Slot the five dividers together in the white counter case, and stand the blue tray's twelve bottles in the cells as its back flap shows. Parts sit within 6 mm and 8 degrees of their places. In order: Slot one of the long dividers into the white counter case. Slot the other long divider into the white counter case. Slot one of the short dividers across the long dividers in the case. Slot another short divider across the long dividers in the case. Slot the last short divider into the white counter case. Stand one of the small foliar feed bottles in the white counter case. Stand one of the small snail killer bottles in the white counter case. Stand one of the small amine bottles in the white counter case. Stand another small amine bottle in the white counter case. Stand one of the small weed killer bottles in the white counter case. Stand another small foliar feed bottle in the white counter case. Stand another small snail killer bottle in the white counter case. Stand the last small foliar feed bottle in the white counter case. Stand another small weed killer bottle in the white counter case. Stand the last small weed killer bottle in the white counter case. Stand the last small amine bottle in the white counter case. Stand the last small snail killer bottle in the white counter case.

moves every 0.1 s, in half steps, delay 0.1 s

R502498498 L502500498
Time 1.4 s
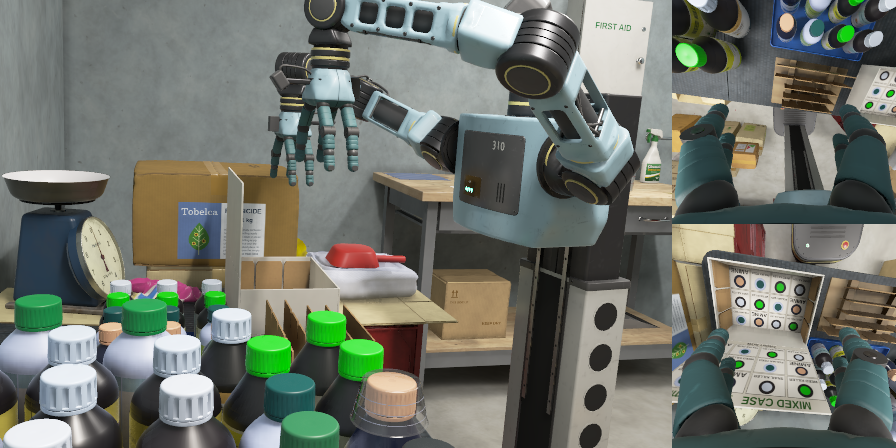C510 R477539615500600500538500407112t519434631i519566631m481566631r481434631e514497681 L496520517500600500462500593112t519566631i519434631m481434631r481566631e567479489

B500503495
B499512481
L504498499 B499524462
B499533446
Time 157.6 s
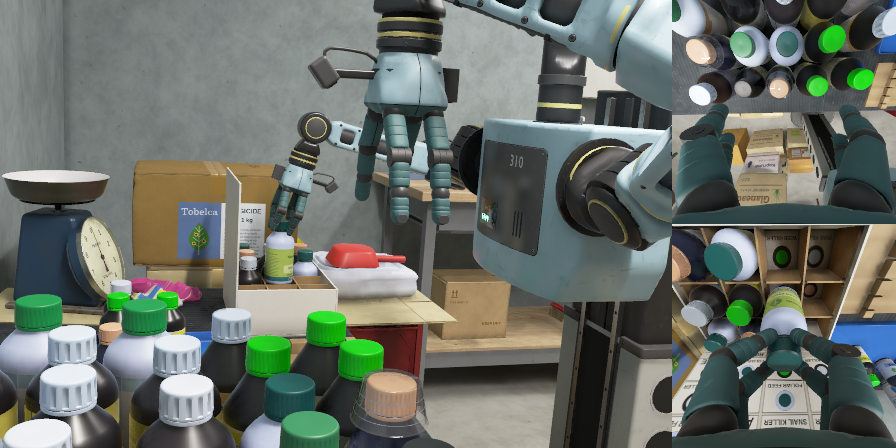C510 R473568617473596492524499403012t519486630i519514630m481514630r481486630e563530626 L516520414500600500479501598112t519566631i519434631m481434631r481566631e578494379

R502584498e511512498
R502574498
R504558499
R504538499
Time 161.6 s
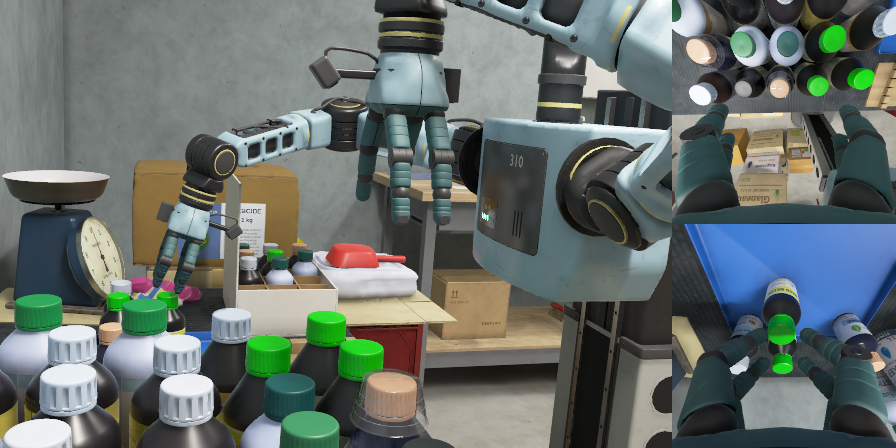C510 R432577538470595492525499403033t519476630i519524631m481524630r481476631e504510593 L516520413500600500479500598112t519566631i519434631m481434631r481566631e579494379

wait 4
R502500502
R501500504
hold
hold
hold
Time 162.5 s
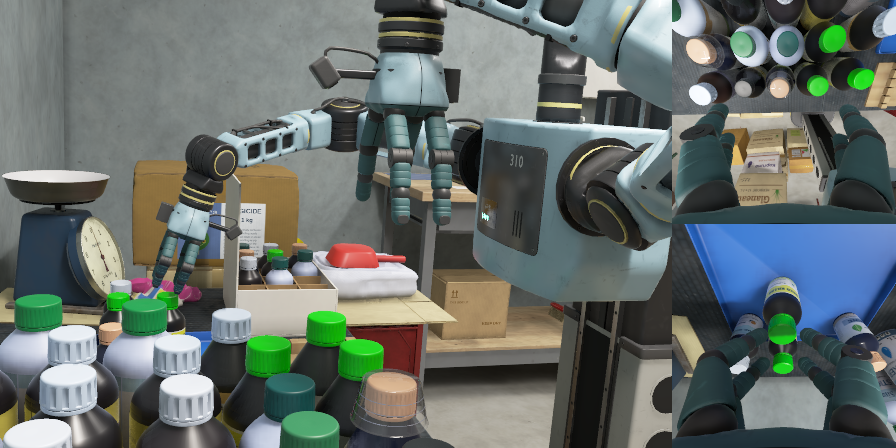C510 R432577538470595492525499403033t519476630i519524631m481524630r481476631e504510593 L516520413500600500479500598112t519566631i519434631m481434631r481566631e579494379

hold
R502512502
R503528505502502500500t500504500i500496500m500496500r500504500
R503542505e493508491
R502548502i500496500r500504500
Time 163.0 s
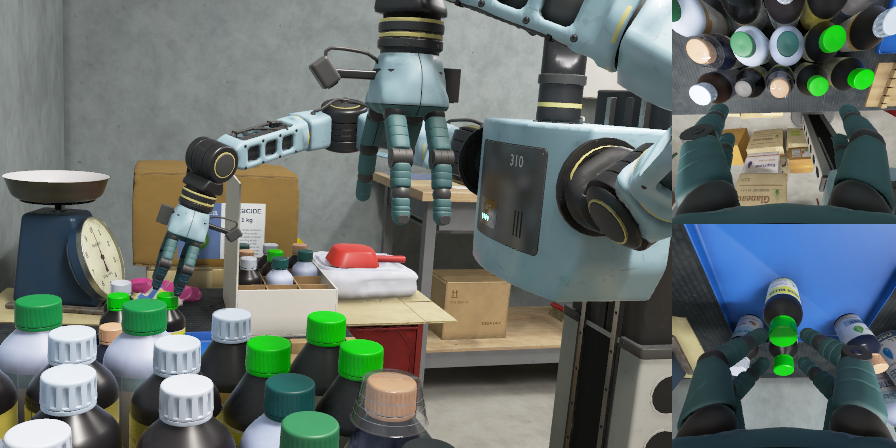C510 R432579538470595492525499403031t519477630i519524631m481523630r481476631e504510593 L516520413500600500479500598112t519566631i519434631m481434631r481566631e579494379

R502540500t500503500i500496500m500497500r500504500
R502530500t500503500i500496500m500497500r500504500
R504518503t500503500i500496500m500497500r500504500
Rt500503500i500499500m500497500r500504500
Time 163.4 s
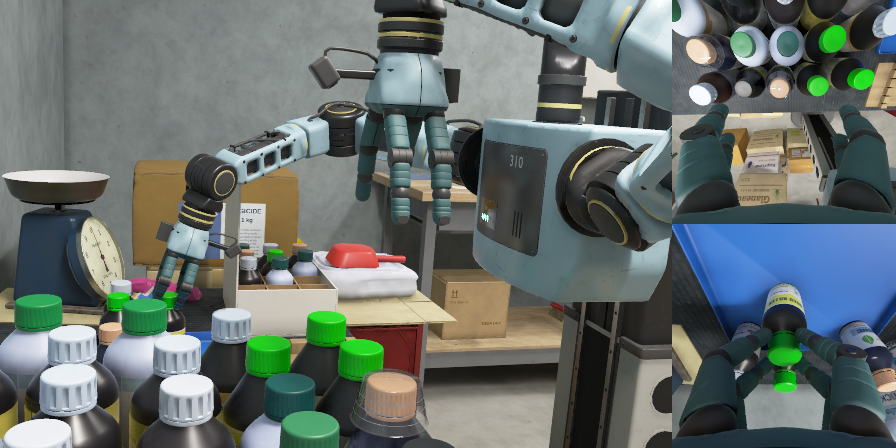C510 R432586538470595493524500403022t519481630i519519631m481519630r481481631e503512592 L516520413500600500479500598112t519566631i519434631m481434631r481566631e579494379

Rt500503500i500501500m500501500r500504500
R502500500t500503500r500499500
Rt500503500m500502500
Rt500503500i500501500
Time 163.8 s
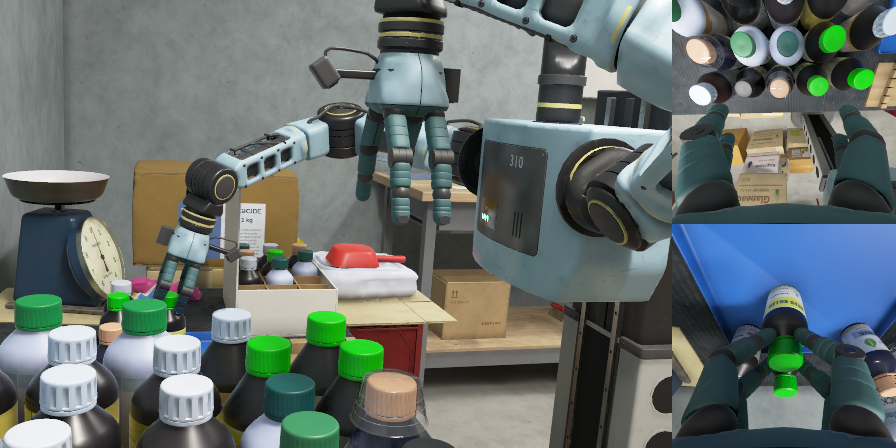C510 R432587539470595493524500403017t519485630i519518631m481519631r481484631e503512592 L516520413500600500479500598112t519566631i519434631m481434631r481566631e579494379

Rt500503500
Rt500501500i500496499m500497499r500504499
Rt500503498i500491497m500491497r500510497
Rt500502499i500493498m500493498r500508498
Rt500503498i500495498
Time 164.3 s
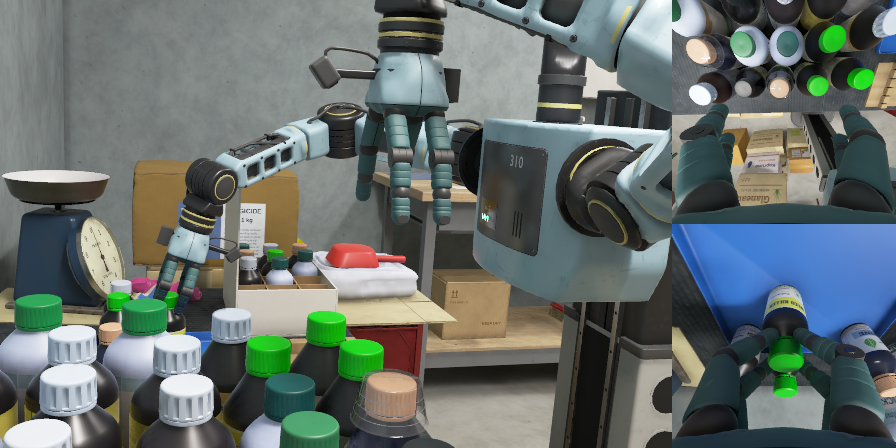C510 R432588539470595493524500403013t519487630i519516630m481519630r481485630e503513592 L516520413500600500479500598112t519566631i519434631m481434631r481566631e579494379

Rt500504498i500493498m500493498r500507497
Rt500505498i500492497m500491497r500509496
Ri500491497
Rm500491497r500509497
Rt499505498
Ri500490497m500490497
Rt499506498r500510496
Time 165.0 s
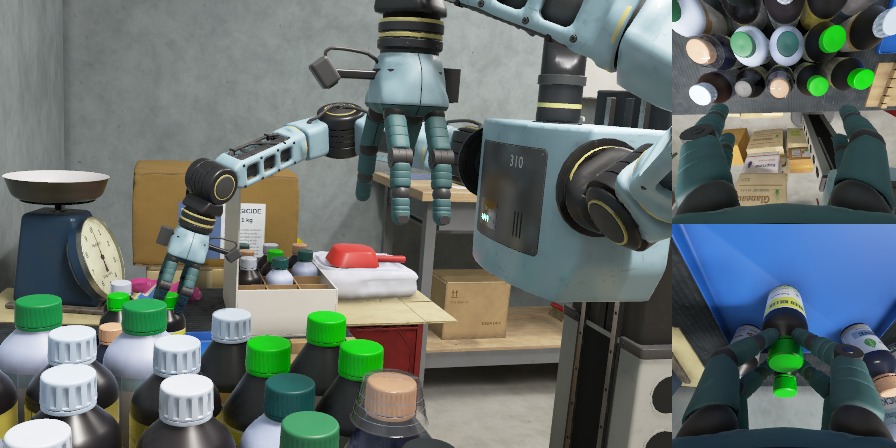C510 R432588538470595493524500403012t519488630i519515630m481517630r481486630e503513592 L516520413500600500479500598112t519566631i519434631m481434631r481566631e579494379

R502498500
R502486500i500490496m500490496
R502464500m500489496r500511495
R506440503t500507498i500489496m500488496r500512495
R515420508t500508497i500488495m500487495r500513494
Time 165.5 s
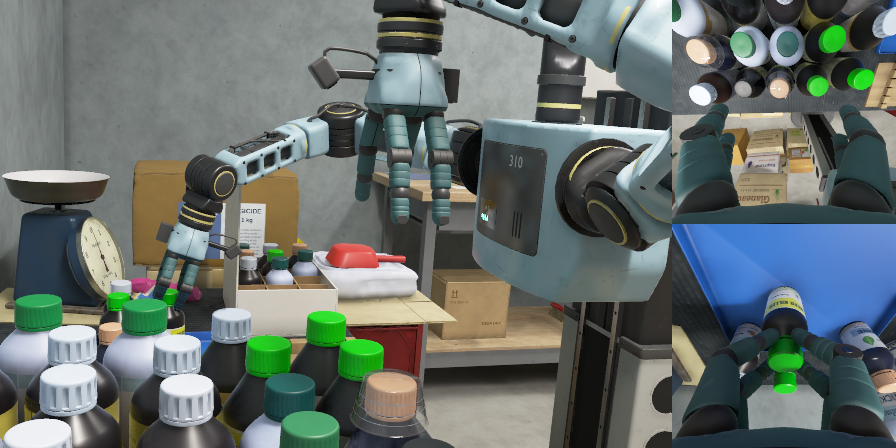C510 R432585538470595493524500403011t519488630i519515630m481517630r481486630e503512592 L516520413501600500479500598112t519566631i519434631m481434631r481566631e579494379

R535410524r500513495
R560410544e547472558
R581416565e567482577
R595428578e582494586
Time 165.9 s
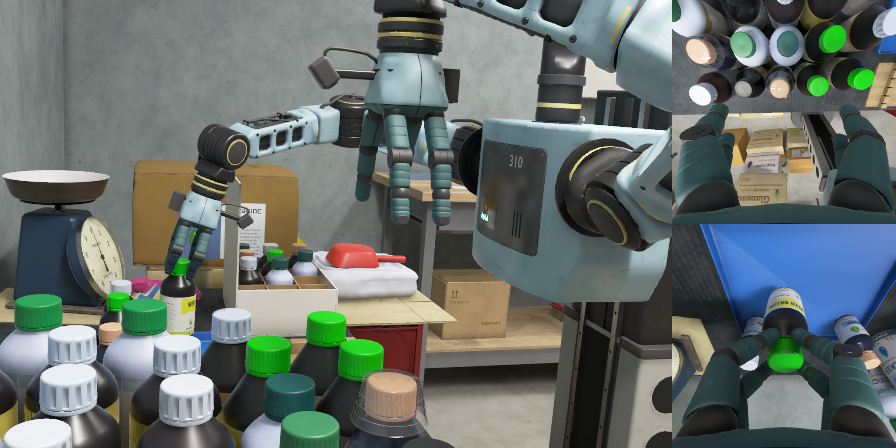C510 R438571543470595493524500403011t519488630i519515630m481517630r481486630e508508598 L516520413501600500479500598112t519566631i519434631m481434631r481566631e579494379

R602438587500500498500e593510588
R605448592
R604456596
R601464601
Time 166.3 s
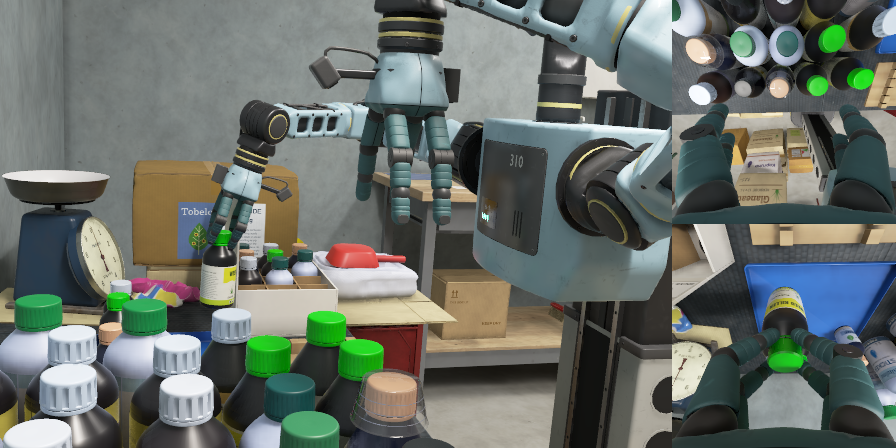C510 R454561557470595492524500403011t519488630i519515630m481517630r481486630e523508613 L516520413501600500479500598112t519566631i519434631m481434631r481566631e579494379

R599470605
R596476610
R591482616503500496500
R586488619
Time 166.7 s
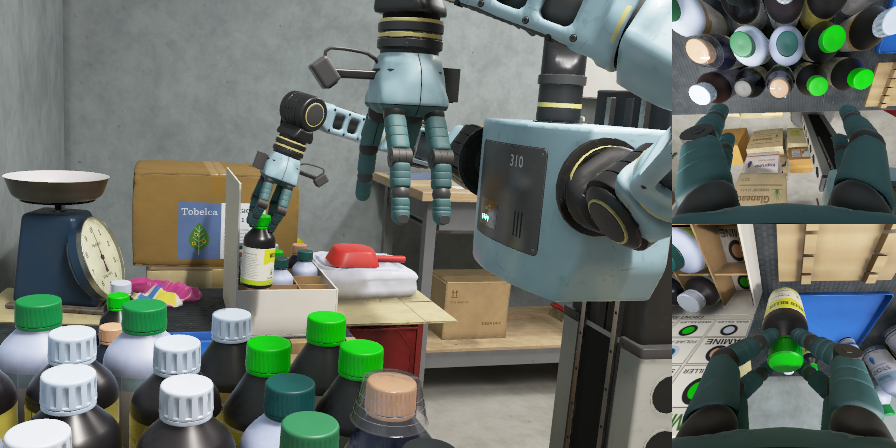C510 R469556574470595492524500403011t519488630i519515630m481517630r481486630e542519624 L516520414501600500479500598112t519566631i519434631m481434631r481566631e579494379

R582494624e605582502
R575500627e600576494
R568506630e589566486
R562512633501500496500
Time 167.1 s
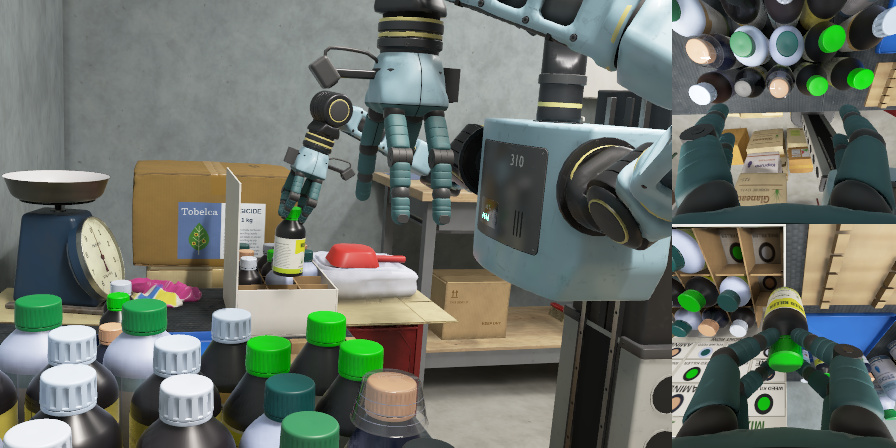C510 R482555594470595493525500403011t519488630i519515630m481517630r481486630e561533625 L516520414501600500479500598112t519566631i519434631m481434631r481566631e578494379

R553516628e571524487
R542518618e560512489
R531518596
R521516570
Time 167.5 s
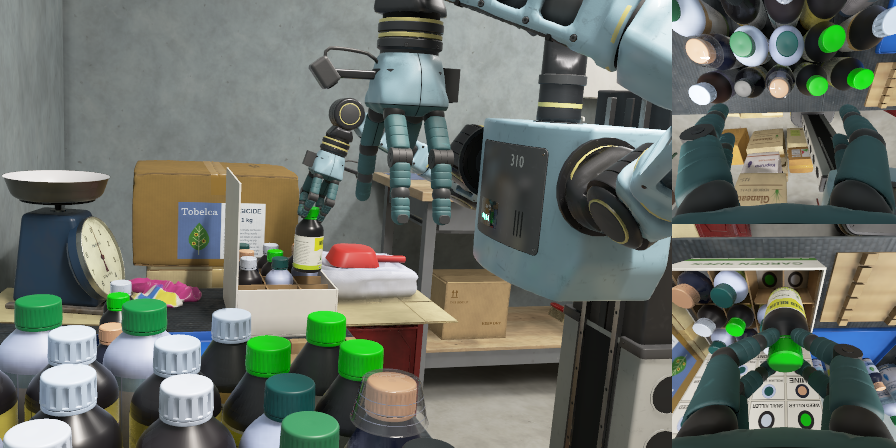C510 R490558615472596492525499403011t519488630i519515630m481517630r481486630e573539623 L516520414500600500479500598112t519566631i519434631m481434631r481566631e578494379

R513512543
R507506521
hold
hold
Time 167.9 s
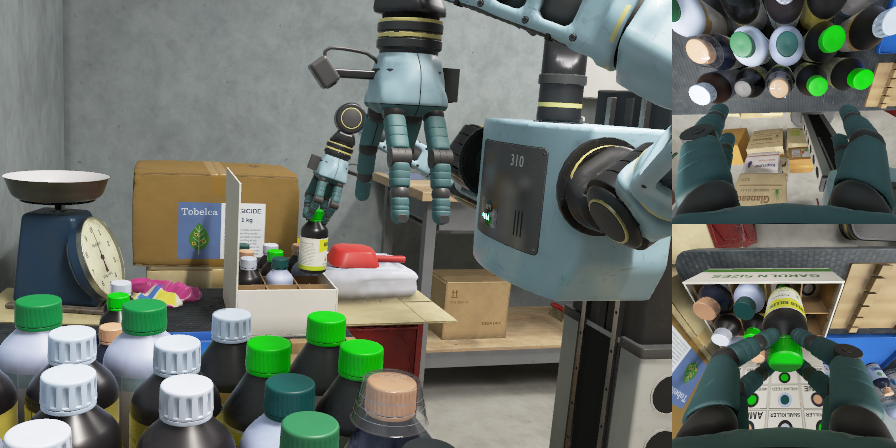C510 R491561622472596493525500403011t519488630i519515630m481517630r481486630e577539622 L516520414501600500479501598112t519566631i519434631m481434631r481566631e578494379

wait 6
R503496496
hold
hold
hold
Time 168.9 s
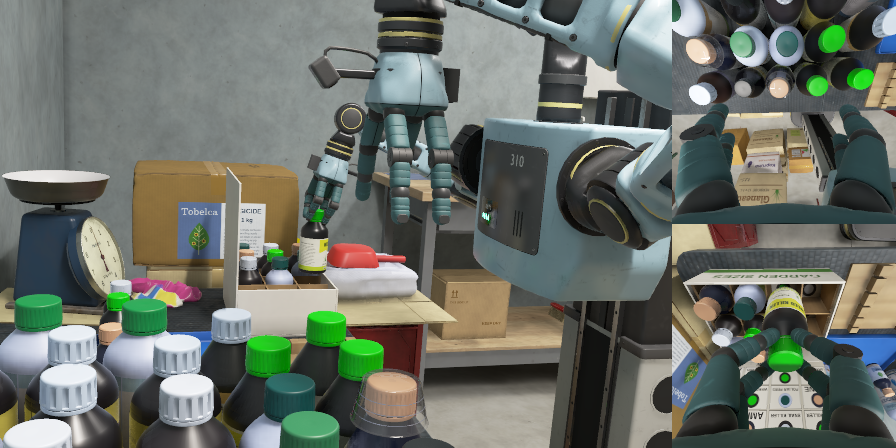C510 R491561622472596493524500403011t519488630i519515630m481517630r481486630e577539622 L516520414500600500479501598112t519566631i519434631m481434631r481566631e578494379

R498508500t499506497
R494520499502500498500
R494532499
R496540497
R500554498e513512494
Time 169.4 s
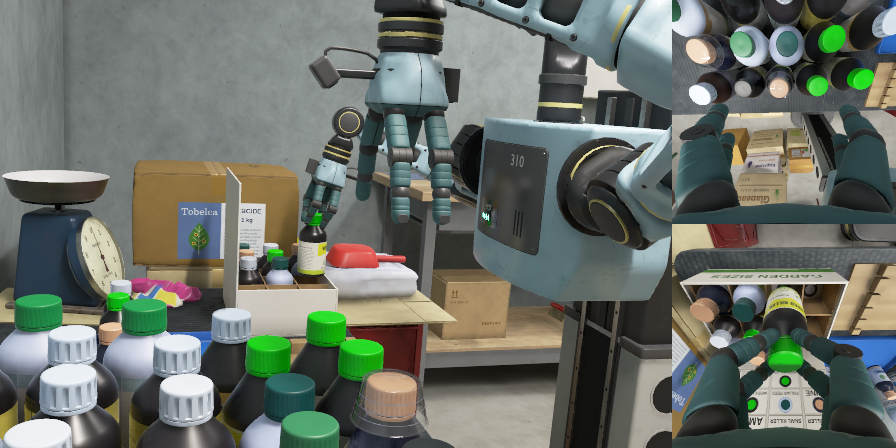C510 R490564622473596493525500403011t519488629i519515630m481517630r481486630e577539622 L516520414500600500479501598112t519566631i519434631m481434631r481566631e578494379

R502568498e518516491
R504580499e520518489
R504584499
R504574499
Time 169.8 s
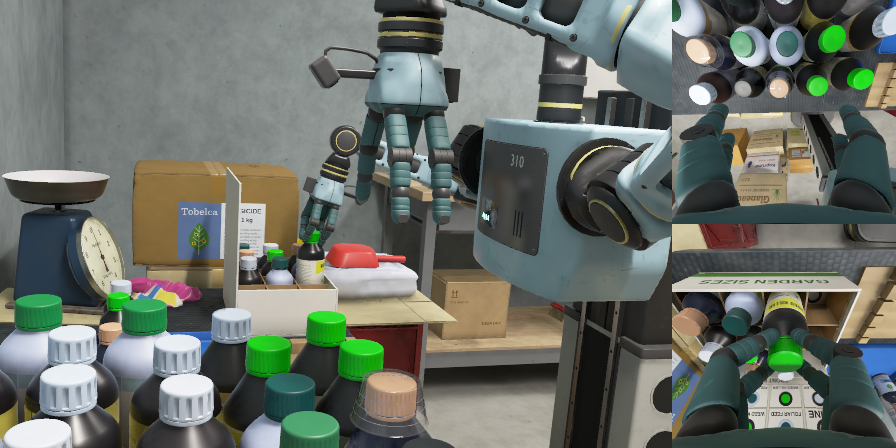C510 R490574622473596494525500403011t519488629i519515630m481517630r481486630e579540621 L516520414500600500479500598112t519566631i519434631m481434631r481566631e578494379

R502560498
R502538498
R502522498t500505499i500491497m500490497r500510496
R502510498t500502500i500497499m500497499r500503499
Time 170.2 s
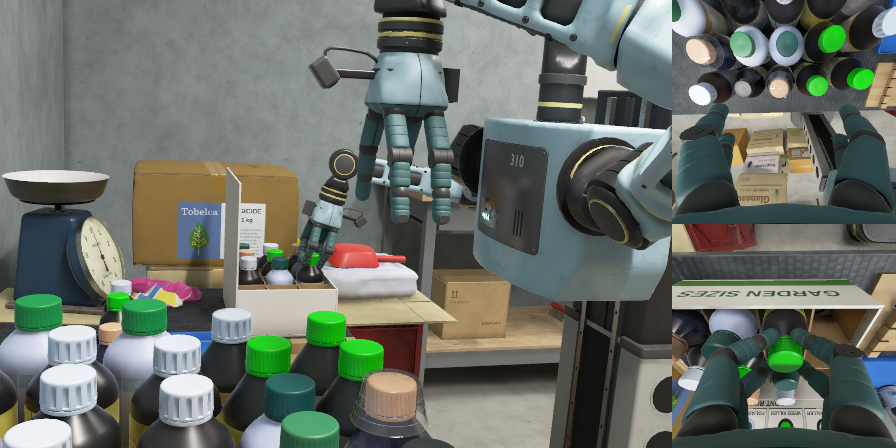C510 R490586622473596494525500403011t519488629i519515630m481517630r481486630e581541620 L516520414500600500479501598112t519566631i519434631m481434631r481566631e578494379

Rt500499500i500501500m500501500r500499500
R502500498t500497500i500503500m500503500r500497500
Rt500495500i500505500m500505500r500495500
R502500500t500490500i500509500m500508500r500491500
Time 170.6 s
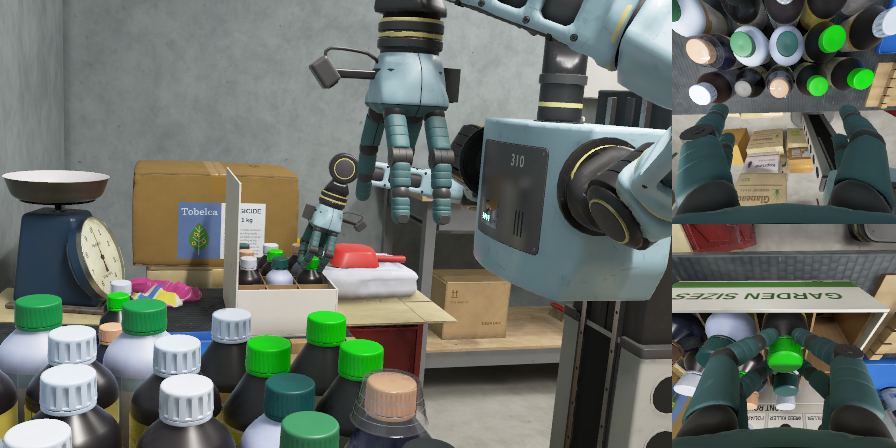C510 R490587622473596494524501403014t519487630i519516630m481518630r481484630e581541620 L516520414500600500479500598112t519566631i519434631m481434631r481566631e578494379

Rt499490501i500508501m500505501
Rt500494501i500504501m500502501
Rt500498501r500498501
R502486498
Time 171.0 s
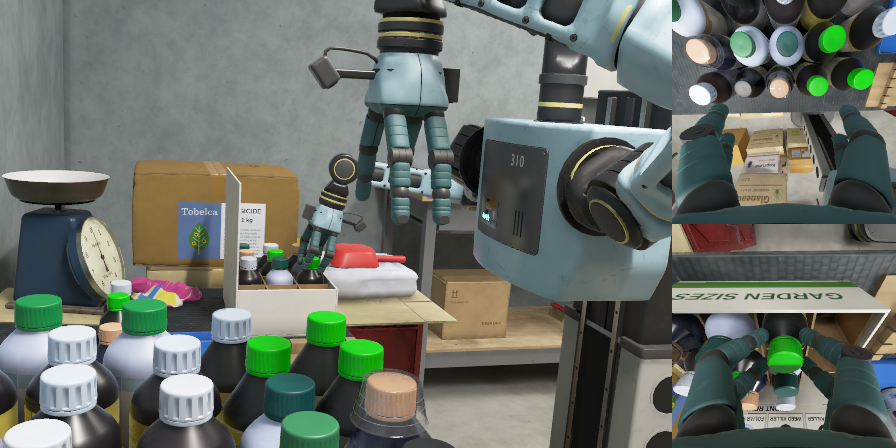C510 R490588622473596494524501403032t519476631i519524631m481525631r481476631e581541620 L516520414500600500479500598112t519566631i519434631m481434631r481566631e578494379

R502466498e496500501
R501448494e491500503
R497440483e487500504
R486444459
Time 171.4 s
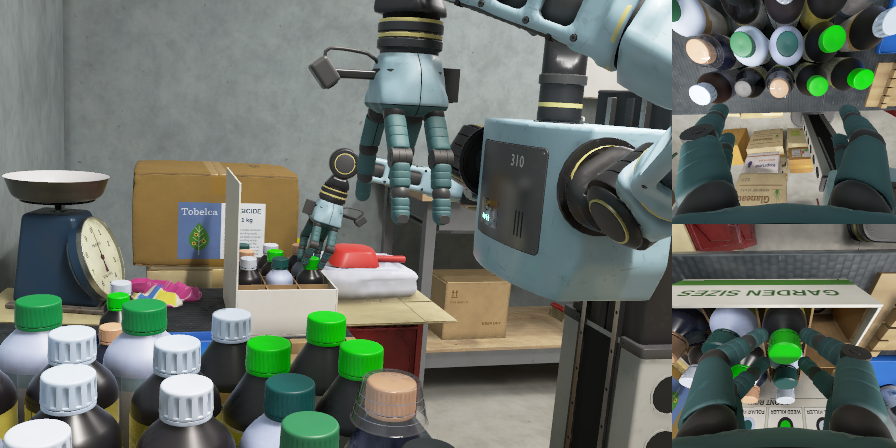C510 R490583622473596494524501403032t519476631i519524631m481524631r481476631e581541620 L516520414500600500479500598112t519566631i519434631m481434631r481566631e578494379

R471454425
R458464394
R451474375e430472521
R446482368498500502500e416466519
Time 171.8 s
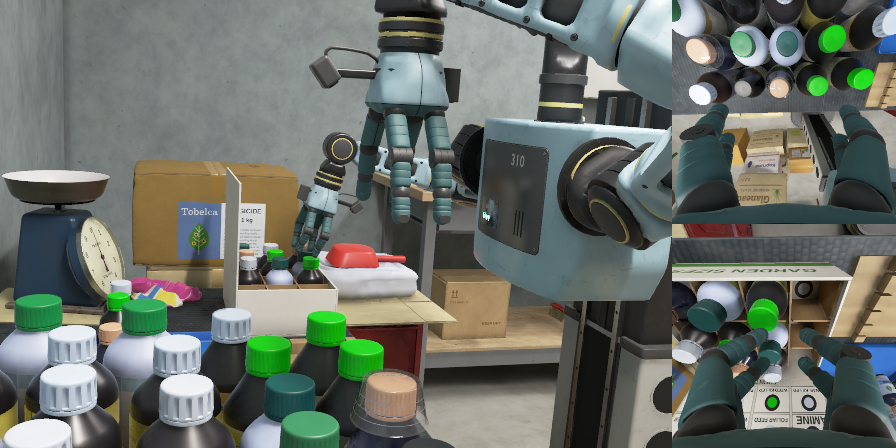C510 R486575612473596494524501403032t519476631i519524631m481524631r481476631e575539622 L516520414500600500479501598112t519566631i519434631m481434631r481566631e578494379

R444488366e404458515
R440492367e395444512
R436494368e378434501
R429498371
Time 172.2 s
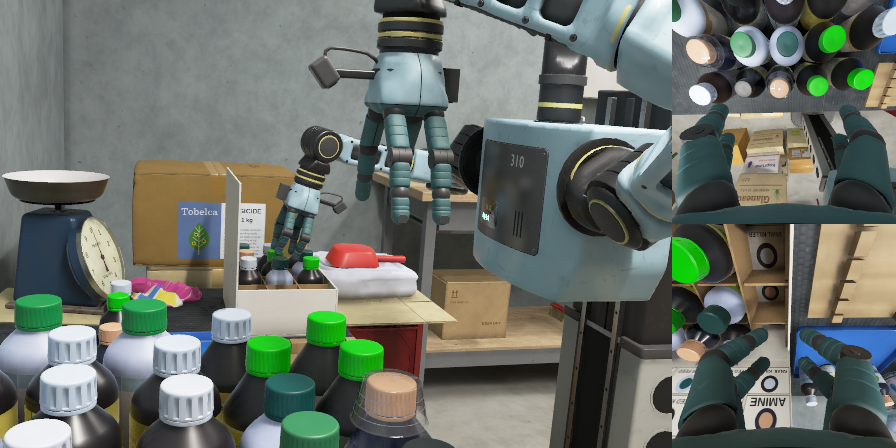C510 R477573590473596494524501403032t519476631i519524631m481524631r481476631e560532625 L516520414500600500479501598112t519566631i519434631m481434631r481566631e578494379

R420502378497500504500
R411506387
R399510395e366424440
R392510402497498504500e368442424
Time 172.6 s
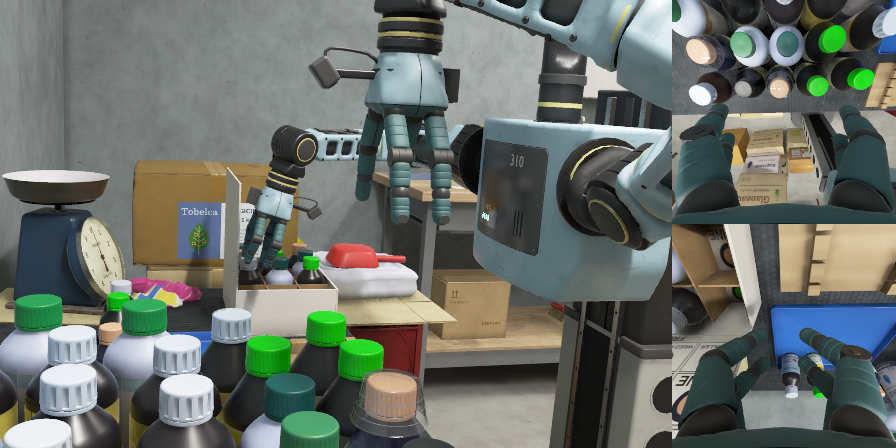C510 R464573570472596494524501403032t519476631i519524631m481524631r481476631e538518622 L516520413500600499479501598112t519566631i519434631m481434631r481566631e578494379

R383510409e376460414
R380508412e386468403
R378508416497500504500e395478394
R378504416
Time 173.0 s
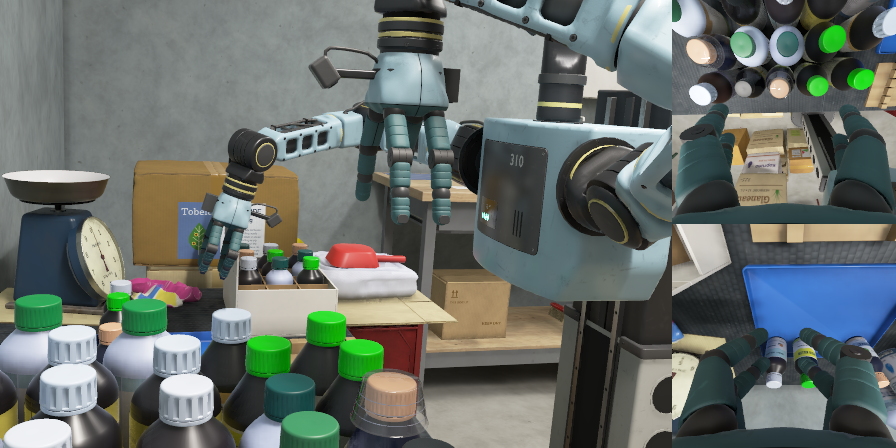C510 R445575555472596493525501403032t519476631i519524631m481524631r481476631e517509609 L516520413500600499479501598112t519566631i519434631m481434631r481566631e579494379

R377502418
R383502423
R394504430499500506500
R414506444
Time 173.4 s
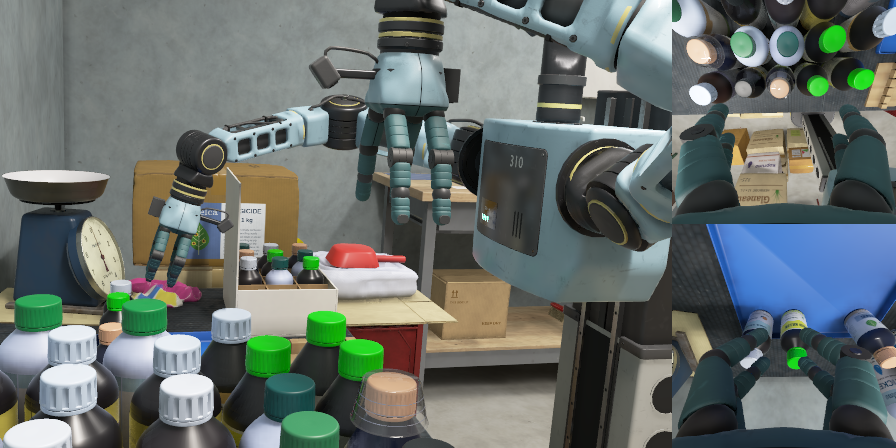C510 R425576542472596493524500403032t519476631i519524631m481524631r481476631e502509590 L516520413500600500479501598112t519566631i519434631m481434631r481566631e579494379

R438506460
R463504476
R482500489
hold
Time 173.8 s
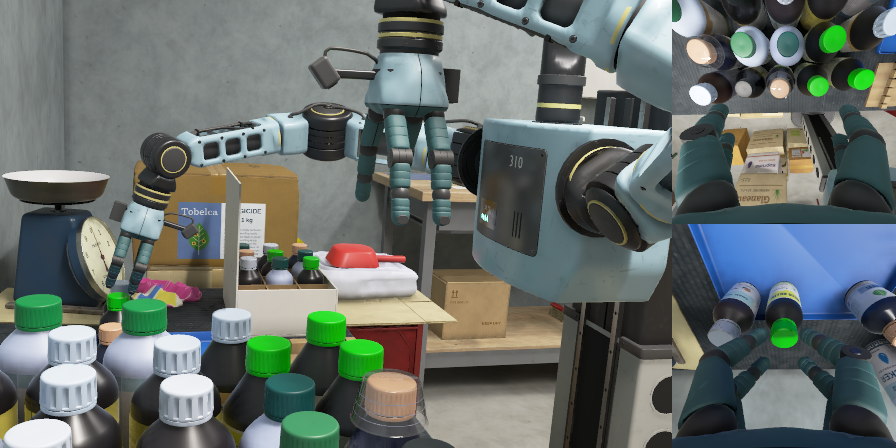C510 R413577533471595493524500403032t519476631i519524631m481524631r481476631e496513575 L516520413500600500479500598112t519566631i519434631m481434631r481566631e579494379

hold
hold
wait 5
R503500505
hold
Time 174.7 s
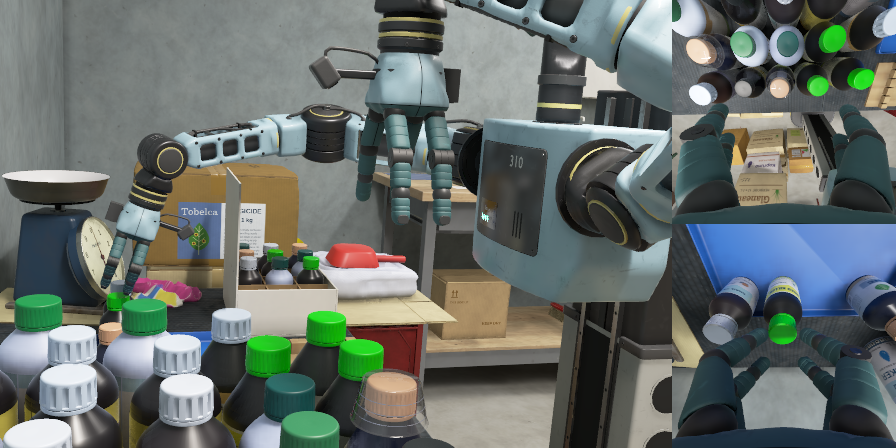C510 R412577533469595493524500403032t519476631i519524631m481524631r481476631e496513574 L516520413500600500479500598112t519566631i519434631m481434631r481566631e579494379

hold
hold
hold
R502512502
R502526502498500500500t500505500i500495500m500495500r500506500e495510491
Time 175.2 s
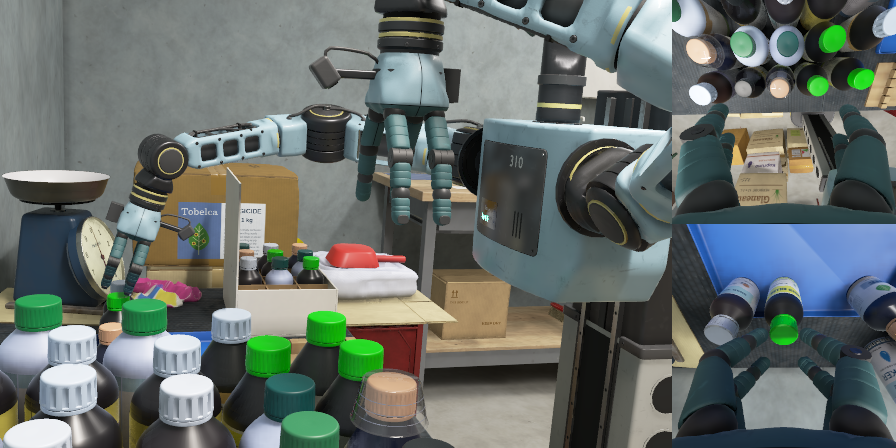C510 R412578533469595493524500403032t519476631i519524631m481524631r481476631e496513574 L516520413500600500479500598112t519566631i519434631m481434631r481566631e579494379

R504542503e495514491
R504548503t500505500i500495500m500495500r500506500
R504542503t500505500i500495500m500495500r500506500
R502532502t500505500i500495500m500495500r500506500
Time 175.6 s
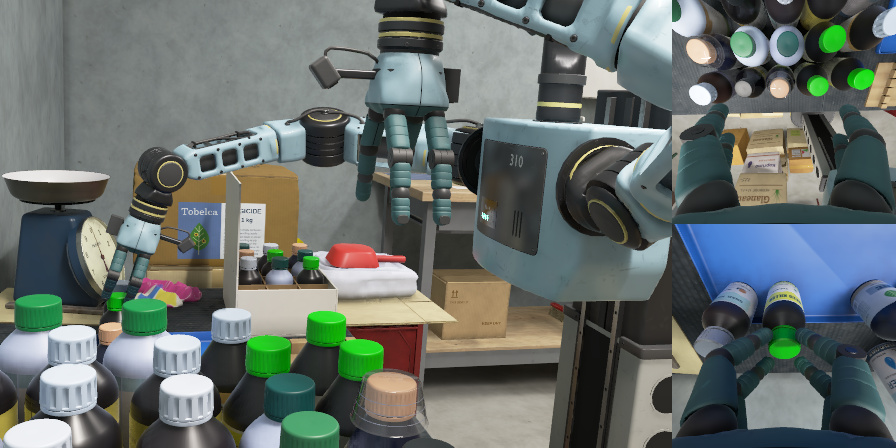C510 R412584533470595492524500403022t519481631i519519631m481519631r481482631e495515574 L516520413500600500479500598112t519566631i519434631m481434631r481566631e579494379

Rt500505500i500499500m500495500r500506500
Rt500502499i500497499m500496499r500504499
R502502500t500505498i500491497m500491496r500509496
Rt500506497i500488495m500487494r500512494
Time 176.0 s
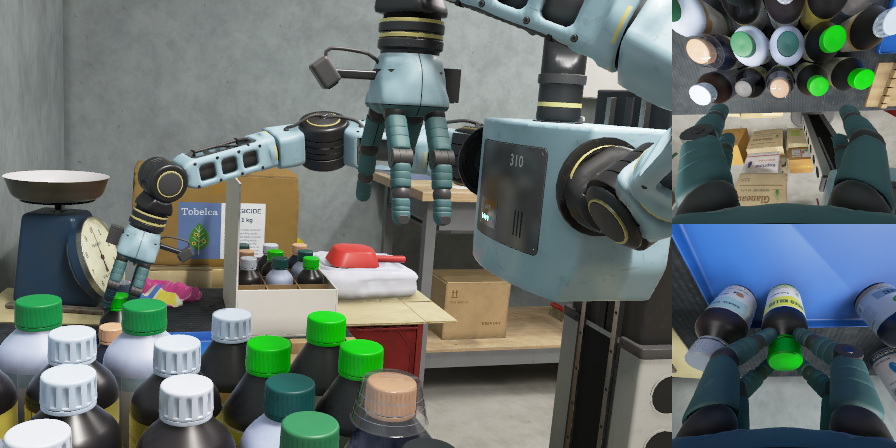C510 R412587534470595492524500403015t519486631i519517631m481517632r481485632e495517573 L516520413500600500479500598112t519566631i519434631m481434631r481566631e579494379

Ri500489496m500488495r500511495
Rm500489496r500510496
Rm500490496
hold
R504498501500500500500
hold
R502488500
R502468502
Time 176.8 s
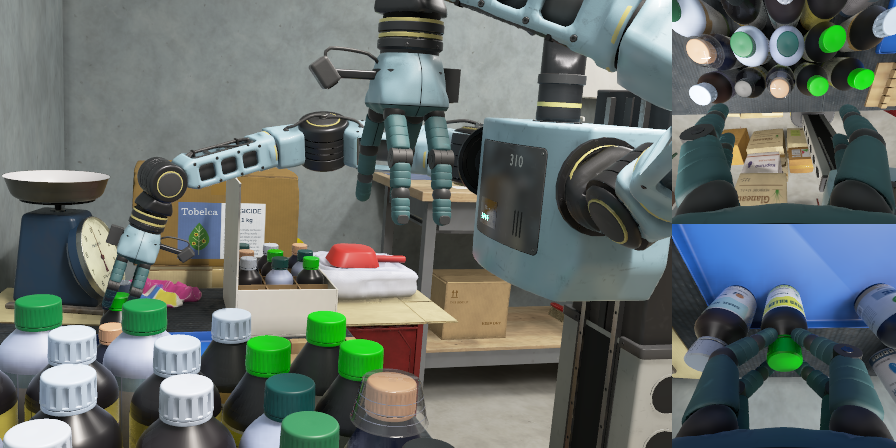C510 R413587533470595492524500403013t519486630i519515630m481515630r481486631e495517573 L516520413500600500479500598112t519566631i519434631m481434631r481566631e579494379

R504444503
R511424506t499506498i500489496m500489496r500512495
R526416512t499507497i500488495m500487495r500513494
R549416524t499508496i500486494m500485494r500515493
